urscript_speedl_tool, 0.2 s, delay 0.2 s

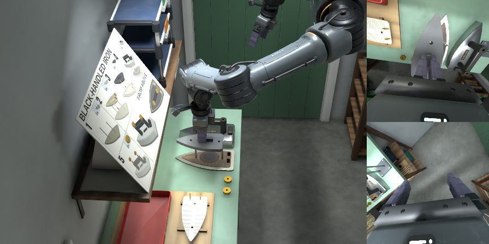R 247 1157 1824, -27 96 3, 55 13 83, 94. L -6 1217 1296, 0 100 0, 13 0 99, 12. Base. Camera 2178, -4 66 75, 100 6 0

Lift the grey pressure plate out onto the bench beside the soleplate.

speedl(in_tool([0.000, 0.000, 0.000, 0.00, 0.00, 0.00]), a=5) # right
rq_move(0) # right
speedl(in_tool([0.016, -0.087, 0.174, 0.00, 0.00, 0.00]), a=5) # left
rq_move(255) # left
set_base([0.000, 0.000, 0.00])
